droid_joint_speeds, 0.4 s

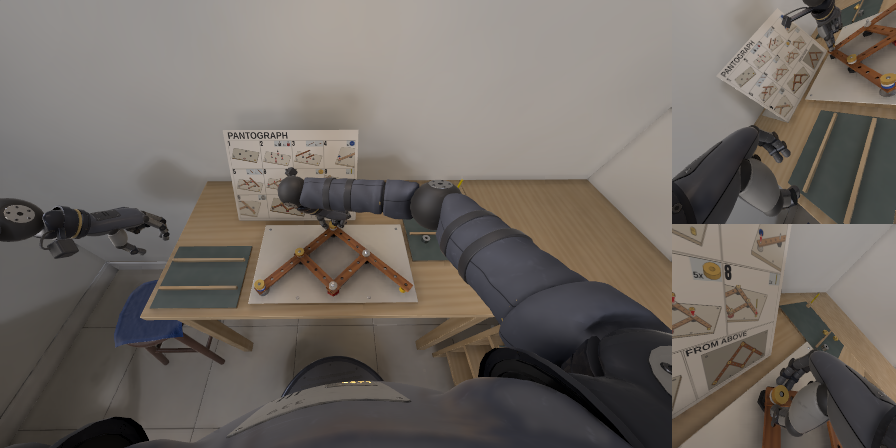R joints 70 7 -91 72 49 -110 141, 555 -64 72, 0 1 -100, 25 -97 -1, 28, tips 14 26 124, 23 68 126, 6 68 125, -10 42 58, -22 41 53. L joints 100 80 -118 95 116 -41 -43, 502 413 151, 0 0 -100, -74 68 0, 41, tips 15 -19 124, 24 -75 125, 6 -75 125, -10 -40 65, -21 -39 59. Torso joints 737. Base. Head -9 53. Camera 124 -10 641, 60 -9 -80, -15 -99 0

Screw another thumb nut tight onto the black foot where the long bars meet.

[0.22, 0.48, -0.42, 0.84, -0.36, 0.83, -1.06, 0.69, 0.002, -0.003, 0.002, 0.001, 0.003, -0.001, 0.003, 0.002, 0.000, 0.000, -0.001, 0.011, 0.000, -0.002, 0.010, 0.00, 0.00, 0.00, -0.01, 0.01, 0.00, -0.01, 0.57, 0.000, 0.000, 0.000, 0.000, 0.000, 0.000, 0.000, 0.000, 0.000, 0.000, 0.000, 0.000, 0.000, 0.000, 0.000, -0.001, 0.000, 0.000, 0.000, 0.00, 0.00]
